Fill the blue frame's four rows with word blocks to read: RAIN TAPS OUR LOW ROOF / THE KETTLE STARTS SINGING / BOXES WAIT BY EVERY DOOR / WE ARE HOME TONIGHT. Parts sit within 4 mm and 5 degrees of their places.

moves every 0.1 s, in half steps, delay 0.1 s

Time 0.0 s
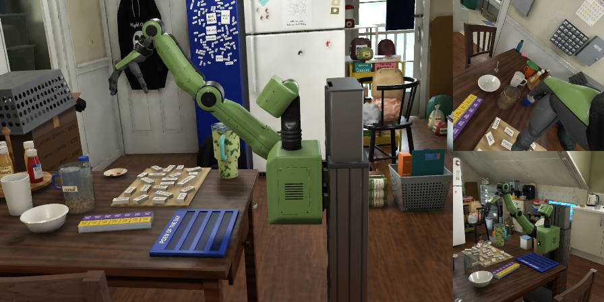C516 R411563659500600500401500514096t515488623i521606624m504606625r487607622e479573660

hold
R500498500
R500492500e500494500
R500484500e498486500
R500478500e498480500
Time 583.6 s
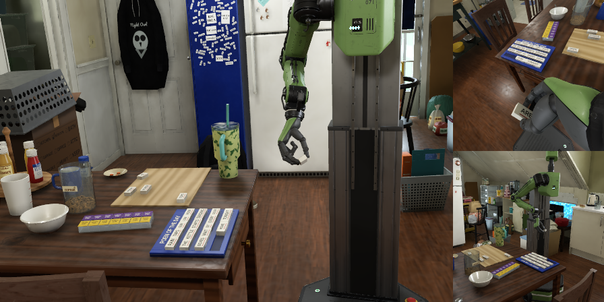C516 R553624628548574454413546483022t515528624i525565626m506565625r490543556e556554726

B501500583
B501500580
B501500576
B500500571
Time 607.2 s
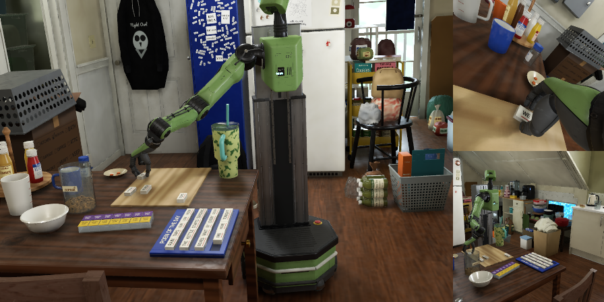C516 R399659725500600501410499544033t514523624i524571625m506571625r490540566e457606780

hold
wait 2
Rt501505500i500496500m500495500
hold
Rt500505500i500496500m500495500
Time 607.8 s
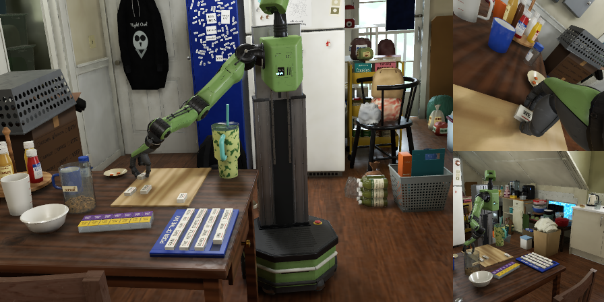C516 R399660725500600501410499544031t515524624i524570625m506569625r490540566e458606779

Rt500504500i500496500m500495500
Rt500499500i500496500m499500500
Rt500502499i499500500m500499499
Rt501508498i499499499m500497498r500500498
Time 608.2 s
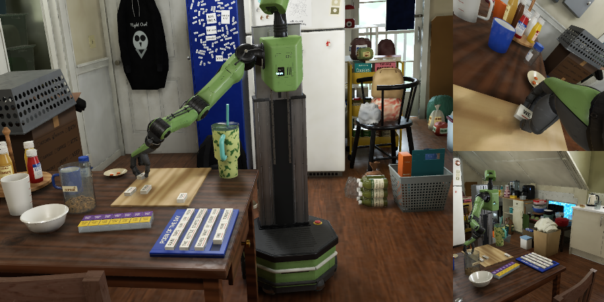C516 R399660725500600501410499544024t515527625i524565625m506565626r490540566e458606779

Rt501514497i499497499m500495498r500500497
R500498500t501513497i500495499m500494498r500500497
R500492500i500494499r500500497
R502484499m500493498r500500497
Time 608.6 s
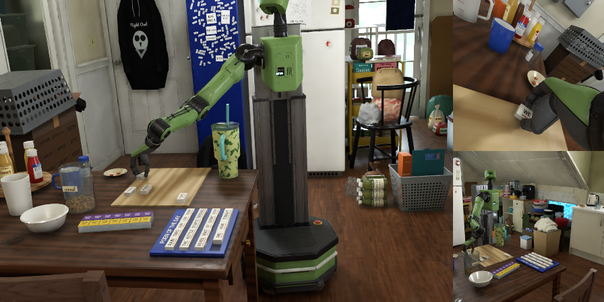C516 R399660725500600501410499544022t515529624i524566625m506565625r490540563e458606779

R502474499501500502500r500500497
R500462500r500500497
R500452500504500502500
R497434500r500501498
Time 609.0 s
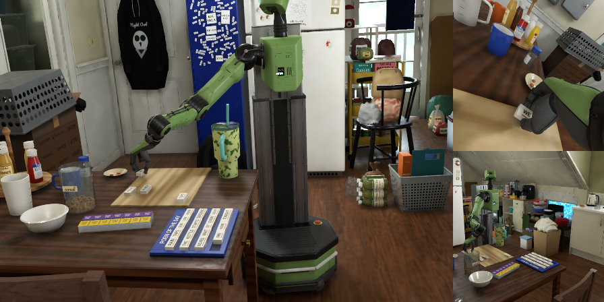C516 R399655725499600502410498544022t515529624i524566625m507565625r490540559e457605780

R495414496504498499500
R488400494503496498500
R484396495502494496500r500501498
R480396497501494494500
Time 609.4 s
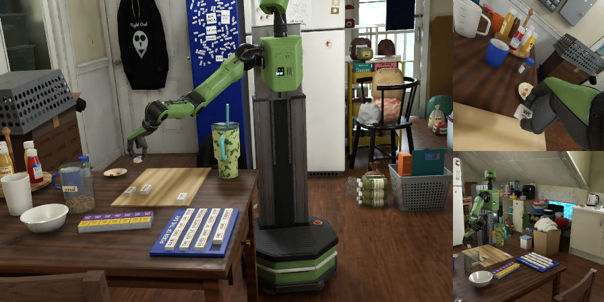C516 R398638724499600504410497543022t515529624i524566625m507565625r490541558e453599779

R478396501503492493500
R479408505501490492500r500501500
R481426509501492492500
R487452507501494494500
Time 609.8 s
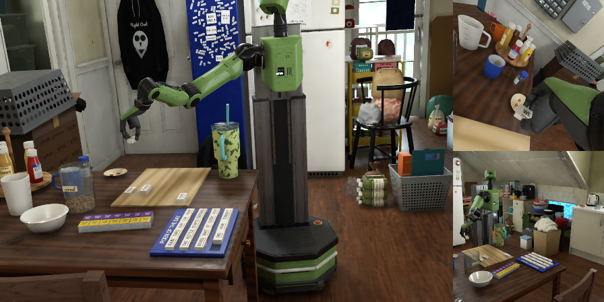C516 R394618724503600505407501538022t515529624i524566625m507565625r490542556e449589776

R494478502
hold
R500500500
hold
